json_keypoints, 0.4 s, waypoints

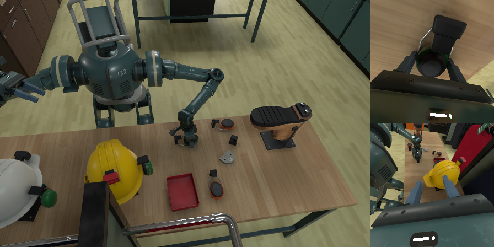R 309 -234 433, 25 84 -48, 93 -7 36, 51. L 306 374 17, 0 17 -99, -100 -4 -1, 74. Base. Camera 1004 187 1087, -60 13 -79, 16 99 4
{"right": {"points": [279.0, -334.4, 491.4, 275.6, -231.2, 420.7, 342.0, -236.1, 446.1]}, "left": {"points": [306.2, 353.2, 135.1, 258.9, 371.9, 16.6, 353.1, 375.9, 17.2]}, "base": [0.0, 0.0, 0.000]}

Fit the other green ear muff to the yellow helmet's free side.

{"right": {"points": [280.0, -334.1, 491.4, 276.5, -230.8, 420.8, 342.9, -235.8, 446.2]}, "left": {"points": [310.0, 350.0, 196.8, 270.6, 352.4, 75.9, 354.9, 352.8, 77.9]}, "base": [-0.3, 0.3, 0.000]}
